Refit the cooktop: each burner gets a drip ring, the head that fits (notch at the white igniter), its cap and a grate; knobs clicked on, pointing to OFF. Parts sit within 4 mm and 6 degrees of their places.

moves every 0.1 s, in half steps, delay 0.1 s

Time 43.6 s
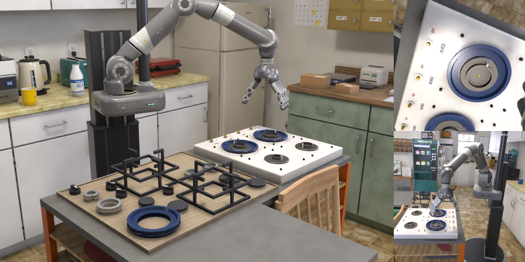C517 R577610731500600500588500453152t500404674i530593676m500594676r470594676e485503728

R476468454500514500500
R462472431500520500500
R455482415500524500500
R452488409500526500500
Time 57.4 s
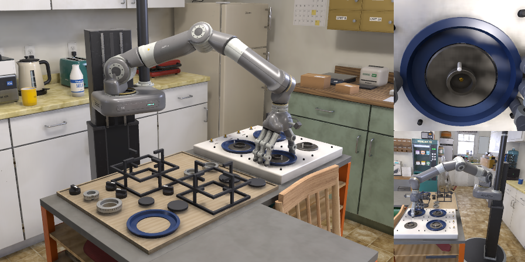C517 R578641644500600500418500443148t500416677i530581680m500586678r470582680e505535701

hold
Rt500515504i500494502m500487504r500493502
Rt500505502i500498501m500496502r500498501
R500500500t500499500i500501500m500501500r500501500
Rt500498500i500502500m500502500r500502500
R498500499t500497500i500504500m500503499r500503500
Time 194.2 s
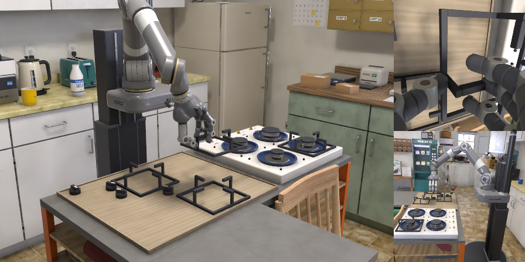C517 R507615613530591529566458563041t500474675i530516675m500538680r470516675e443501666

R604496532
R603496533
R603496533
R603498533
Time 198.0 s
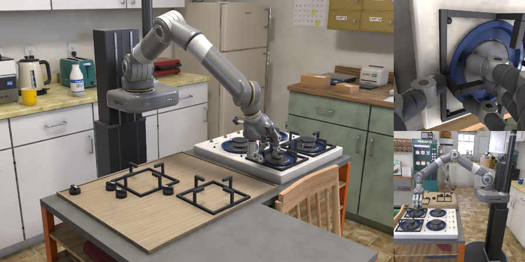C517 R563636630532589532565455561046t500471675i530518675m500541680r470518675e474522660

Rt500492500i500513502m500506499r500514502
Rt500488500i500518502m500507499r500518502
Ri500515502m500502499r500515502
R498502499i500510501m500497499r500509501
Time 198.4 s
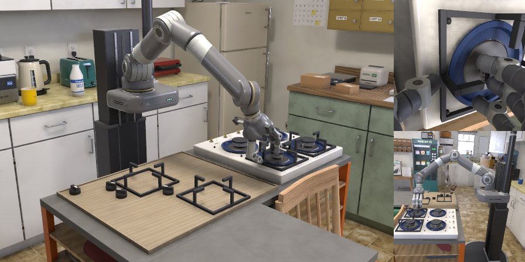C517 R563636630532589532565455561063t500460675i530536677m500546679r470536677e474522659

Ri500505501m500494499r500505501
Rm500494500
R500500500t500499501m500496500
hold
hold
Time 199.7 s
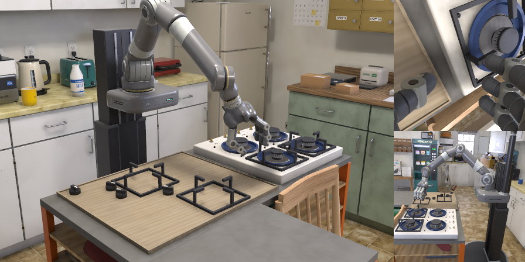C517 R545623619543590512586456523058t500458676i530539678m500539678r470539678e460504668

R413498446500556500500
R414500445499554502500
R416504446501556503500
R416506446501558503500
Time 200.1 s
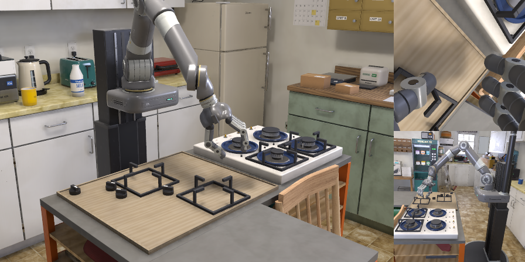C517 R526623606544590494588456484058t500458676i530539678m500539678r470539678e453497673

R416508446499558502500
R418512447499556502500
R423520450500556504500
R433526456501552503500
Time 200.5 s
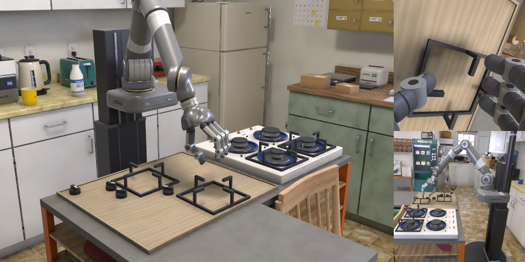C517 R506627593534590475571457444058t500458676i530539678m500539678r470539678e453495675

R456528469499538502500
R475528483499524502500
R491518495499512502500
R498506499
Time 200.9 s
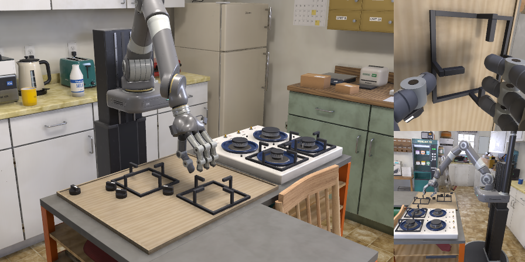C517 R500632589529591470561458433058t500458676i530539678m500539678r470539678e455497674

hold
hold
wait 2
R502500501
hold
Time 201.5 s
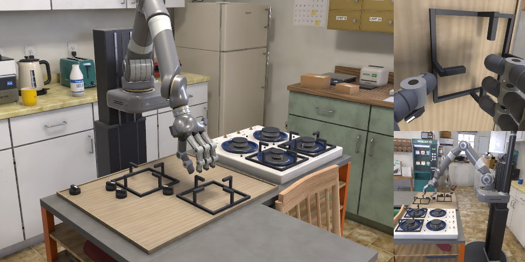C517 R501632589529591469562458434058t500458676i530539678m500539678r470539678e456497674

R502500501
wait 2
R500512500
R502528501
R502544501
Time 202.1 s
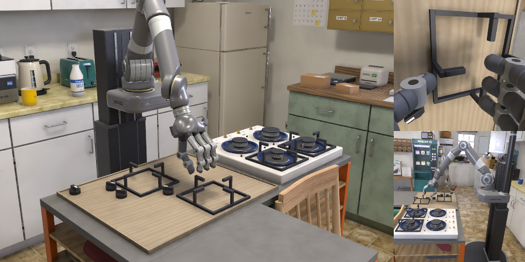C517 R501635589529591469562458434058t500458676i530539678m500539678r470539678e456499672

R500548500
R498542499
R500528500
R500514500
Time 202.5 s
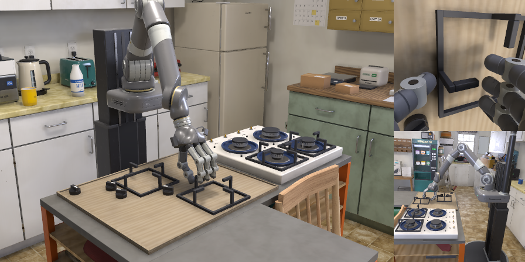C517 R501643589529591469562458433058t500458676i530539678m500539678r470539678e455503666

hold
hold
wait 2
Rt500505500i500496500m500496500r500496500
Rt500512500i500488500m500488500r500488500
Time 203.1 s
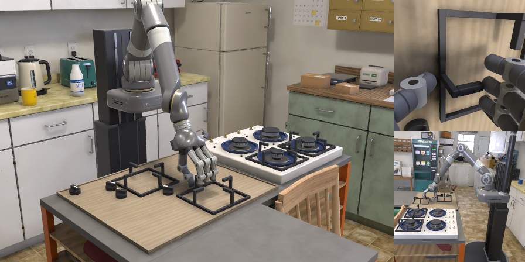C517 R501644589529591469562458434057t500459676i530538678m500539678r470538678e455504666

Rt500513500m500488500r500488500
Rt500513500i500488500m500501500r500488500
Rt500503499i500501500m500497499r500500499
Rt500509496i500499499m500491497r500499499
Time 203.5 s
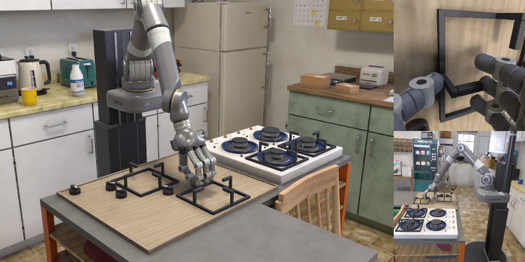C517 R501644589529591469562458433045t500469677i530526678m500537679r470526678e455504666

Rt500516493i500496498m500484496r500496498
Rt500519493i500493497m500484496r500493498
Rt500520493i500492498m500482496r500492498
Rm500481496
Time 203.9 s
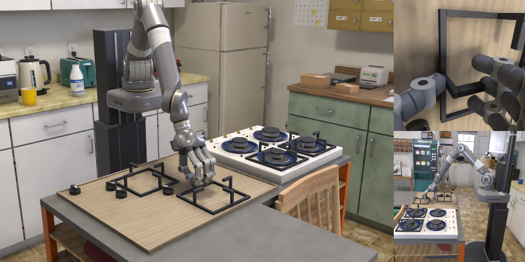C517 R501644589529591469562458433041t500472675i530521675m500537679r470520676e455504666

Rt500518494m500479495r500496499
Ri500497500m500477495
Rr500498500
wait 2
R500496500
hold
R498496499
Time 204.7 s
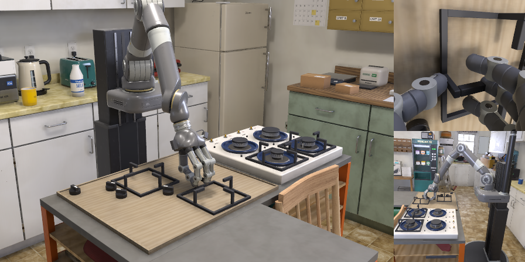C517 R501644589529591469562458433041t500473675i530516675m500537679r470516675e455504666

Rt500518494i500499500m500476494r500499500
hold
hold
R500488500
R499476502
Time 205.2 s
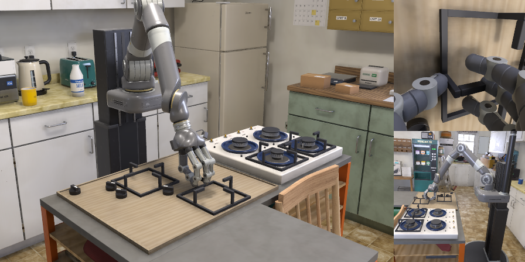C517 R501644589529591470562458433041t500474675i530515675m500537679r470515675e455503667

R500460504m500474493r500499500
R502446508
R507430523
R512424542
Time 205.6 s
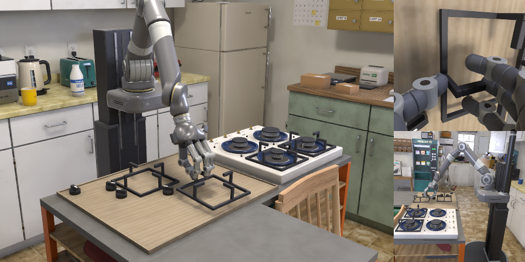C517 R501635591529591470562459433041t500474675i530515675m500538680r470514675e456497674

R519428567
R525440584
R527452595
R529462601
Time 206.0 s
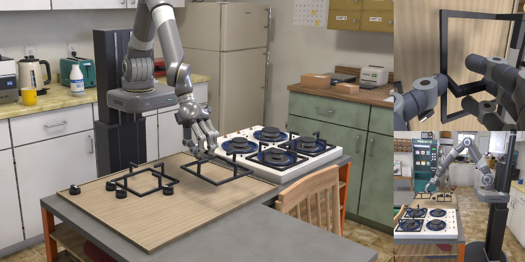C517 R506621606529591470562458433041t500474675i530515675m500538680r470514675e457486692

R529472603
R529478603
R531482602500498500500
R529484601
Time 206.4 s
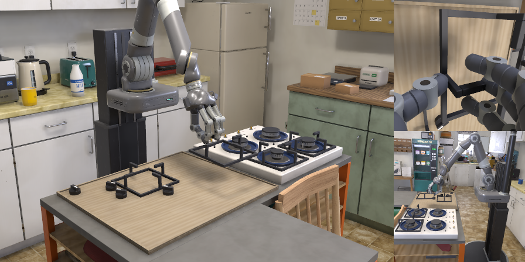C517 R513615631529591470562459434041t500474675i530515675m500538680r470514675e456480708

R529488601t500516495m500472492
R529488601e483486553
R527490595e479488543
R526492590e479492539
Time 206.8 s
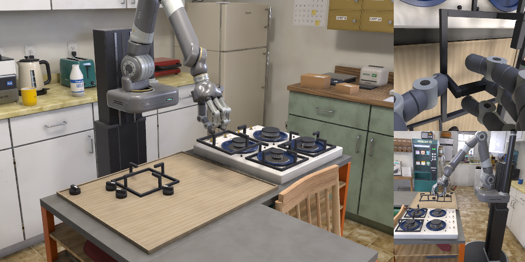C517 R519613653528591470563459434041t500474675i530515675m500538680r470514675e454476720

R527494588e481494533
R525496587e484494528
R523500588e487496525
R525506591e497500524
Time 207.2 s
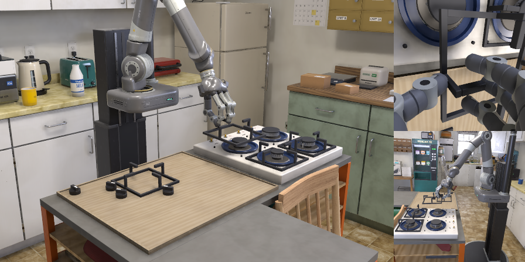C517 R525613670528591470563459434041t500474675i530515675m500538680r470514675e451475726

R527512592e507502523
R523520579e520504521
R517528559e531508518
R511528537e533510515
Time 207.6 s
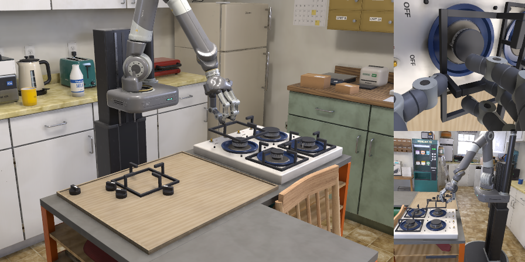C517 R530617688528591470563459434041t500474675i530515675m500538680r470514675e456476731

R506524517499498497500e529508515
R501512505e515504509
Re502502504
hold
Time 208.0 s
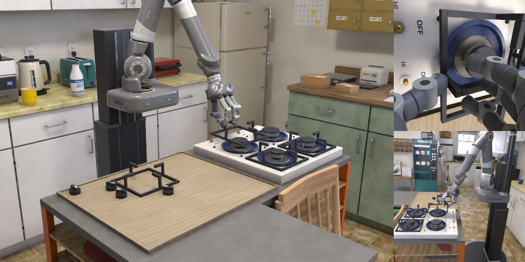C517 R531623692528591470563459434041t500474675i530515675m500538680r470514675e461477733

R498492499498500496500
hold
hold
R501506498496500495500
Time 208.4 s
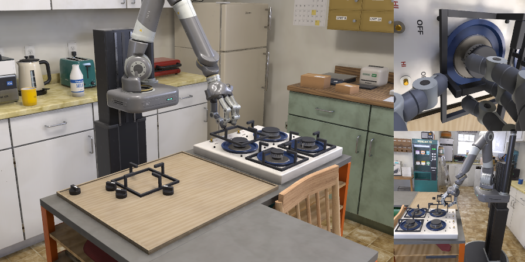C517 R531623692529591470563458434041t500474675i530515675m500538680r470514675e460477733

R501518498497500494500
R501520503
R500512500
R498510499
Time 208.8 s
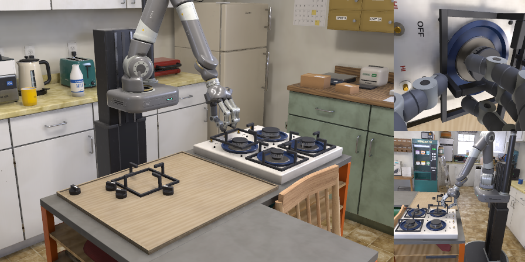C517 R531628692531590470562457434041t500474675i530515675m500538680r470514675e468481743

R500510500498500496500
R504508500496500495500
R505508499e529534566
R502512497e531534553
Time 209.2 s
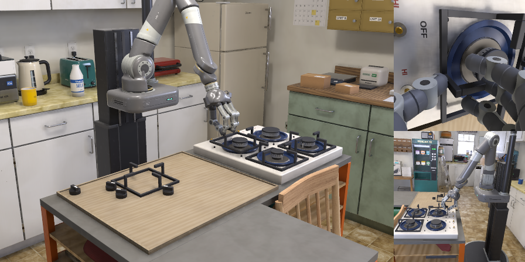C517 R531631692532590469561456435041t500474675i530515675m500538680r470514675e476487757

R501510498498500496500t500516496m500472491e525530545
R502506501e514520531
R499502502e507516523
R498502499e508514521
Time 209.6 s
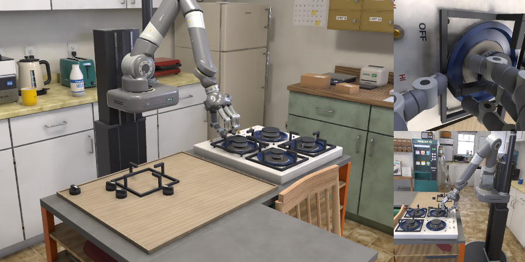C517 R531634692533589469561455435041t500473676i530515675m500537680r470514675e480491762

R498504499e512518523
R500508500t500515495m500474492r500501500e515522525
R500504500e510518522
R500500500t500514496i500501500e505510515
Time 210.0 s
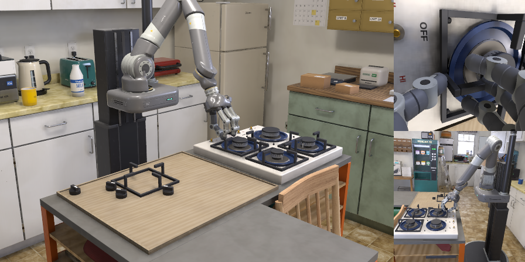C517 R531636692533589469561455435041t500473676i530515675m500537680r470515675e483494764

Re501506510
Re498508511
Re497506512
Re500506512
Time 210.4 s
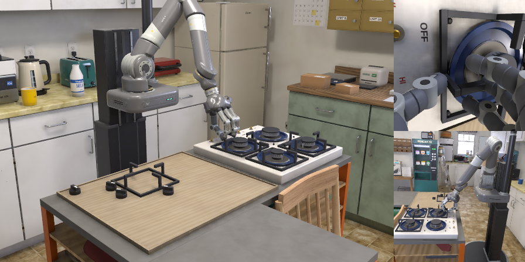C517 R531636692533589469561455435041t500473676i530516675m500537680r470515675e483494764

Re500506512
R500500500500500500500t500513496m500479493e500506512
R500498500t500506498m500489497e498504511
Rt500499500m500499500
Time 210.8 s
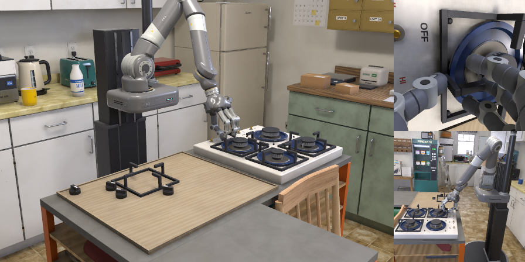C517 R531636692532590470562456435042t500473676i530516675m500538680r470515675e483494764

R500496500t500498500i500502500m500501500r500502500
Rt500497500i500504500m500502500r500504500
Rt500496500i500505500m500503499r500505500
Rt500490500i500514502m500507499r500515502
